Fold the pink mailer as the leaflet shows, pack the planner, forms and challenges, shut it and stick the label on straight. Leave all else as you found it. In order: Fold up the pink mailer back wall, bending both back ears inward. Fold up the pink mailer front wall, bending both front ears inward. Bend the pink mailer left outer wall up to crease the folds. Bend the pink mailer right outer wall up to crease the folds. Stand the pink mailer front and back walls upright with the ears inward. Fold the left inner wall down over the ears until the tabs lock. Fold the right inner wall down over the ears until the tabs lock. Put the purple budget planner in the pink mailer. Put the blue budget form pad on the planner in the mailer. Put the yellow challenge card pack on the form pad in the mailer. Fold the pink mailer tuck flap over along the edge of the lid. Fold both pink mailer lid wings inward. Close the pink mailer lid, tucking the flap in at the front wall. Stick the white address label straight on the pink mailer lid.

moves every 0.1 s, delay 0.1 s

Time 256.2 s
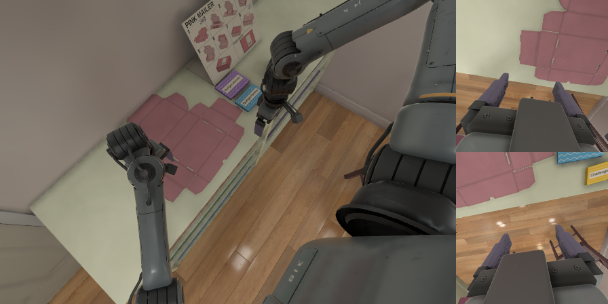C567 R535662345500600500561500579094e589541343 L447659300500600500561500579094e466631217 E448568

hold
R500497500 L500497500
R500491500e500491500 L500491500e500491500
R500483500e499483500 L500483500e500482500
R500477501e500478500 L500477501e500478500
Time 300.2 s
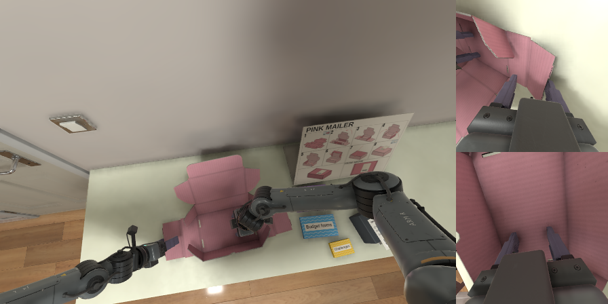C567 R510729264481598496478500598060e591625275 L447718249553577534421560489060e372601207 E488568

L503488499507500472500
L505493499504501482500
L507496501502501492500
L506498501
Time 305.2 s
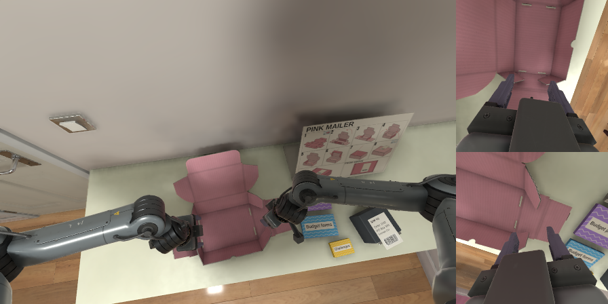C567 R544705271491600499583508555060e621610268 L478694257520598505518502402072e394608243 E488568

R526509505497526497500 L525531506
R530519504498515498500 L527536505500500500500
R529525506 L526535506
R518518504 L516522504
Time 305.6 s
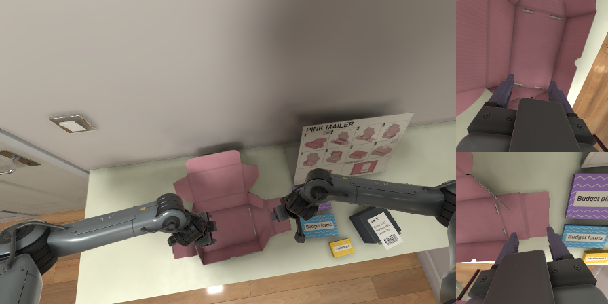C567 R556712273495600498596506527060e627608263 L489708260520598504522499402072e406618245 E488568

R505506501500500500500
L498500500
hold
hold
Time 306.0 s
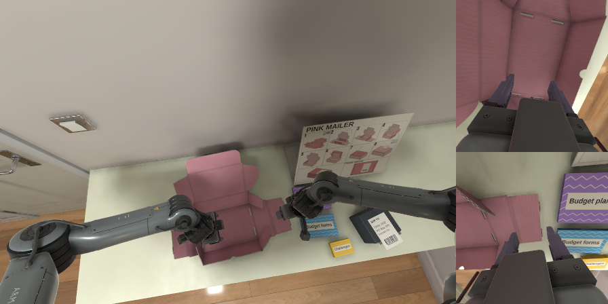C567 R559715274495600498596506527060e627608262 L492712260520598504522500402072e407619245 E488568

hold
R499515501 L499519500
R500529501 L499537500e508511495
R500529498 L499537499e509510496
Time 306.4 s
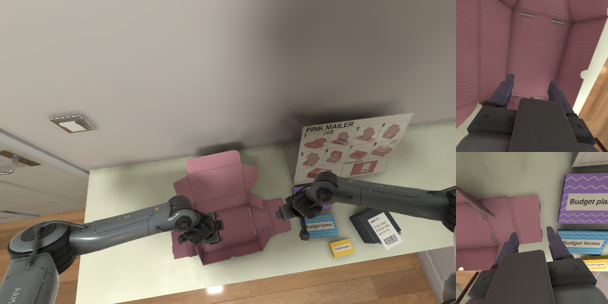C567 R559719274495600498596506527060e625611262 L492718260520598504522500402072e409621244 E488568

R499522500 L499528501e508508496
R498517501 L499520501e506506497
R498512500 L499514500
R495507498 L500508499
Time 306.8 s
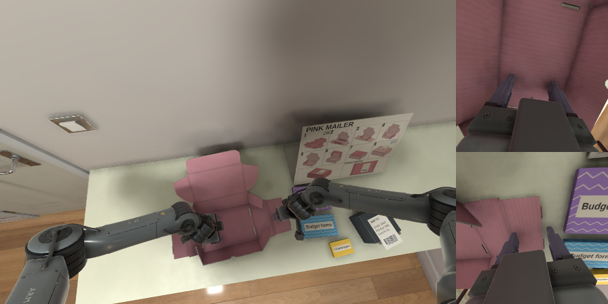C567 R558729274495600498596506527060e622615262 L492729260521598504521500402072e412624243 E488568

R491503498
R493500498
hold
R496498498
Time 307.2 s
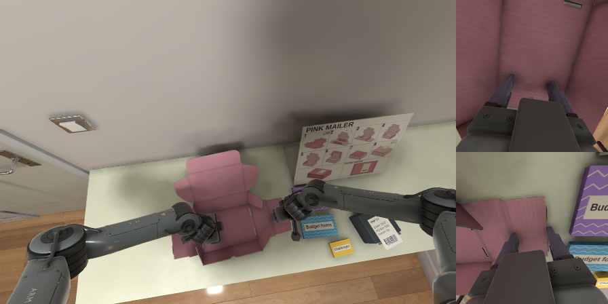C567 R556730274496600499596505526060e621616262 L491729260520598504522500402072e412624243 E488568

R496496498
R495493498
R495491498500500502500
R494490498502500507500
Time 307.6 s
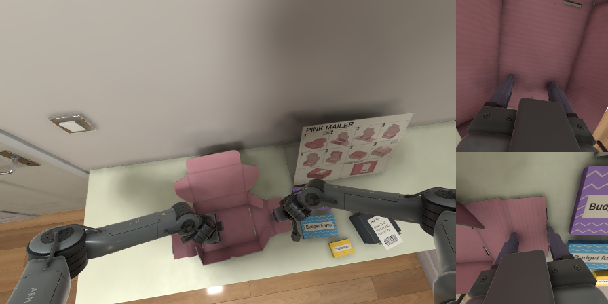C567 R556728274496600499596504526061e621616262 L491729260520598504521500402072e412624243 E488568

R494489498505500512500
R495488497507500517500
R493487497508501521500e528478481
R493486497505502527500
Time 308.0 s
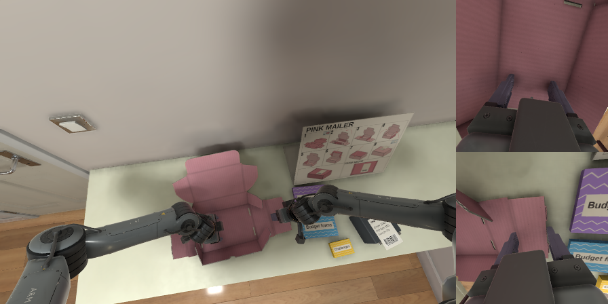C567 R555724273478597507594520526061e632608255 L491729260520598504521500402072e412624243 E488568

R493484498501502532500 L502507499
R495484498497501535500
R495484498494500535500
R496486499493500532500
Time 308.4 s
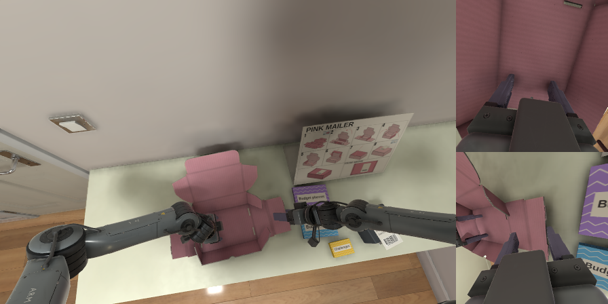C567 R554718273437577509577560523060e639602248 L491729260519598504521500402072e412624243 E488568

R497488499494500528500
R495493498496500518500
R493497497498499508500
R495498498
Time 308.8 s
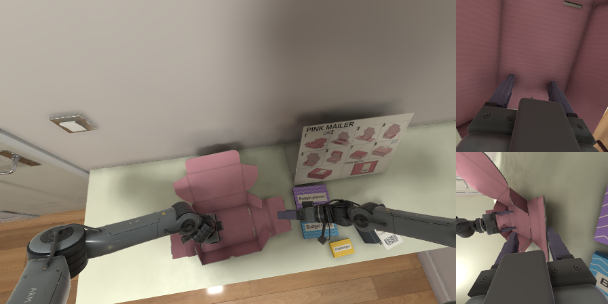C567 R552714273415553504553583518060e637606247 L491729260520598504521500402072e412624243 E488568

hold
hold
R500500500
R498500500
R489499498501500499500
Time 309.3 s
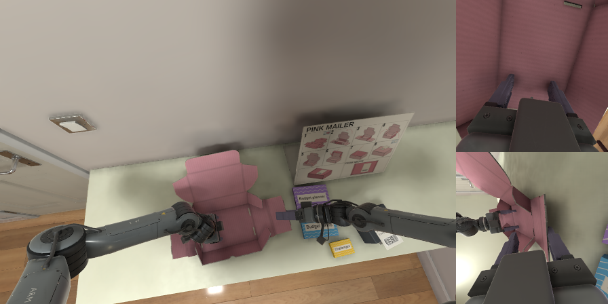C567 R551713272415552503552584518060e637606247 L491729260520598504521500402072e412624243 E488568

R478497496501501497500
R470494494501500493500
R470491493502500488500e499496508
R470489493504500483500
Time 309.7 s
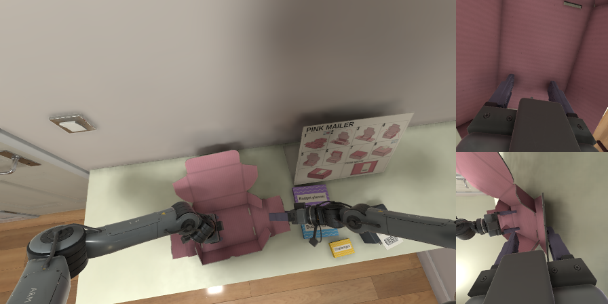C567 R542712271420559505559578519060e637606249 L491729260520598504522500402072e412624243 E488568

R470488492505499479500
R468489491504499481500
R468492491503500486500
R468497492502500490500
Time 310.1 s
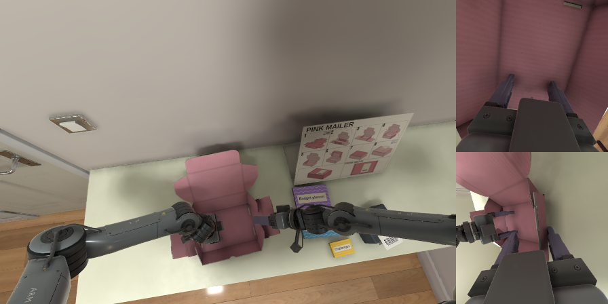C567 R529707268439579509578558524060e632609253 L491729260520598504521500402072e412624243 E488568

R470501492501499492500
R472505493501500495500
R475507493501500498500
R484505496
